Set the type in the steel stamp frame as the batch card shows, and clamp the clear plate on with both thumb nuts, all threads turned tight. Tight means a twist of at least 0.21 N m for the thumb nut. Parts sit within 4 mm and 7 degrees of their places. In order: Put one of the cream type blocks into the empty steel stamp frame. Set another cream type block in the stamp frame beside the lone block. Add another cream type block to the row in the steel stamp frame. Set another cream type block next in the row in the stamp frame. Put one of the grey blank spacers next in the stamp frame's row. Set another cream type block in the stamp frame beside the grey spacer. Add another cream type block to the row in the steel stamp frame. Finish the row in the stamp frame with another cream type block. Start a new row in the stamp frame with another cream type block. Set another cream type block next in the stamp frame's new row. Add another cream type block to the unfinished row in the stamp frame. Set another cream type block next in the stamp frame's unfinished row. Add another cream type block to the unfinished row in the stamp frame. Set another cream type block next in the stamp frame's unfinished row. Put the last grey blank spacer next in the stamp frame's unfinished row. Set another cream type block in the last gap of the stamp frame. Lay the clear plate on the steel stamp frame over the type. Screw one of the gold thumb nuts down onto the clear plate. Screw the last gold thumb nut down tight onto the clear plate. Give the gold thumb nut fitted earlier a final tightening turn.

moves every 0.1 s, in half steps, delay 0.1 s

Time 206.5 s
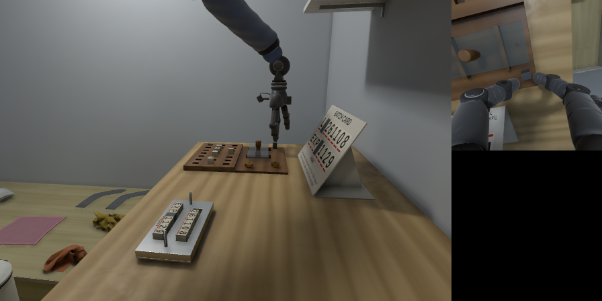C516 R555568530500600499540500592071t500476677i515520678m485618660e481444454

R493512495
R491516494
R492518493
R493514491
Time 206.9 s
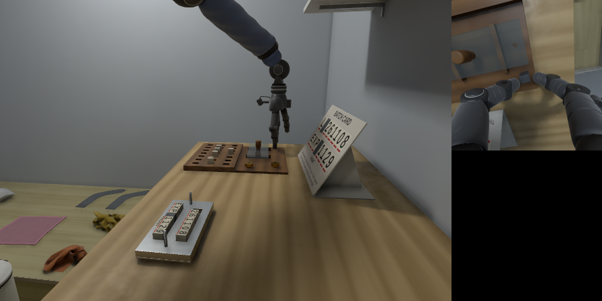C516 R555572531500600499540501592071t500476677i515520678m485618660e477449456

R493508491
R493502491
hold
R490496492
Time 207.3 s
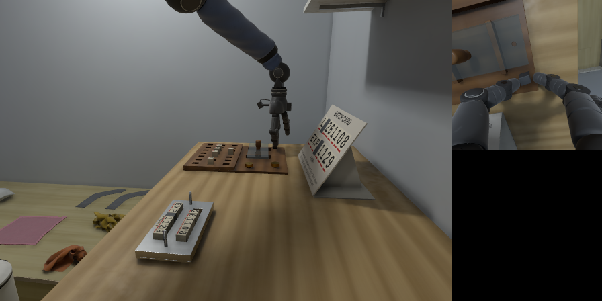C516 R556574531500600499540501592071t500476677i515520678m485618660e476451457

hold
hold
Rt500506500i500496500
hold
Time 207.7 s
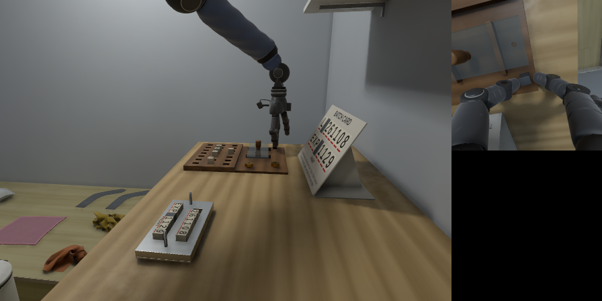C516 R555574531500600499540501592070t500477677i515520678m485618660e476451457

hold
hold
Rt500503500i500497501
Rt500504499i500495500
Rt500505499i500494500
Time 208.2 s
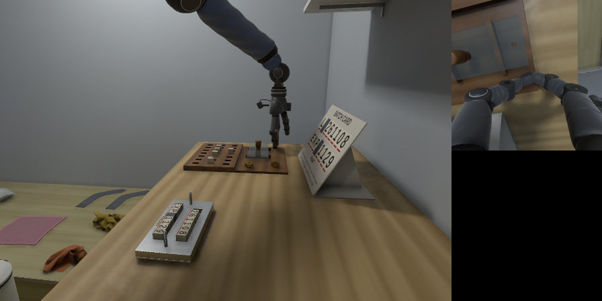C516 R555574531500600499540501592064t500481677i515518679m485618660e476451457

Rt500506498i500493498
Ri500493497
hold
hold
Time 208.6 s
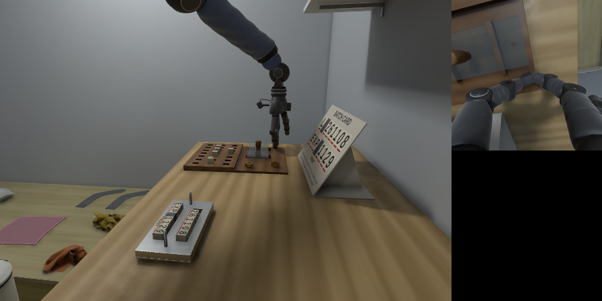C516 R555574531500600499540501592063t500482677i515517679m485618660e476451457

R492478493
R491456490
R489430480
R485418468502498501500
